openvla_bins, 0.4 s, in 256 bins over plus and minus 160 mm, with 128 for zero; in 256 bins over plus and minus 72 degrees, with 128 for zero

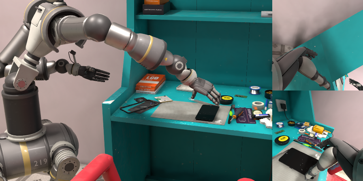R 268 29 1579, 18 70 70, 94 9 -33, 81, tips 13 -10 103, 18 89 104, 3 90 105, -11 90 102, -24 88 86. L -171 -87 1978, 73 17 -66, -64 -17 -75, 81, tips 13 10 103, 18 -89 104, 3 -89 105, -11 -90 102, -24 -88 86. Camera 1407, -3 -94 -34

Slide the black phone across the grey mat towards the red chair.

128 128 128 128 128 128 195 128 128 128 124 128 128 129 87 100 129 85 104 132 89 120 128 128 128 128 128 128 255 128 128 128 128 128 128 128 128 128 128 128 128 128 128 128
